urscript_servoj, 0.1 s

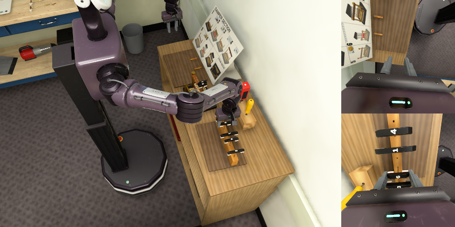R joints 101 41 -125 81 -63 13 44, 546 -292 123, 0 0 -100, -100 7 0, 57. L joints 130 62 -130 109 -81 16 -135, 447 334 261, 0 0 -100, -100 -6 0, 33. Torso joints 841. Base. Camera 149 -869 1229, 11 54 -83, 96 -26 -4
servoj([1.7681, 0.7135, -2.1896, 1.4121, -1.1053, 0.2192, 0.7730]) # right
rq_move(122) # right
servoj([2.2739, 1.0750, -2.2753, 1.8964, -1.4064, 0.2726, -2.3492]) # left
rq_move(178) # left
set_torso([0.841])
set_base([0.000, 0.000, 0.0000])

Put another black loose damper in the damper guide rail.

servoj([1.7829, 0.7190, -2.1853, 1.4207, -1.1204, 0.2235, 0.7724]) # right
rq_move(145) # right
servoj([2.2742, 1.0755, -2.2753, 1.8973, -1.4066, 0.2722, -2.3490]) # left
set_base([0.000, 0.000, -0.0002])
